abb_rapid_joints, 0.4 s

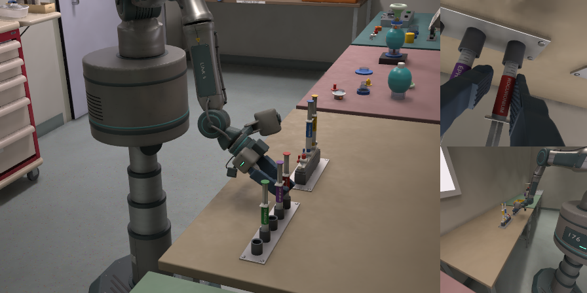R joints 100 70 93 -53 -41 19, 33 -711 61, 41 -69 -60, 86 50 1, 28. Torso joints 347. Base. Camera -852 -1639 720, 54 74 -39, 80 -60 -3
MoveAbsJ [100.4,69.6,92.5,-53.4,-41.0,18.6], vmax, fine, tool0;
g_MoveTo 28.0;
Set_torso [346.8];
Set_base [0.0,0.0,0.0];

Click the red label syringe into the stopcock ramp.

MoveAbsJ [100.4,69.7,92.5,-53.5,-41.0,18.7], vmax, fine, tool0;
g_MoveTo 8.0;
Set_base [0.1,0.2,0.0];
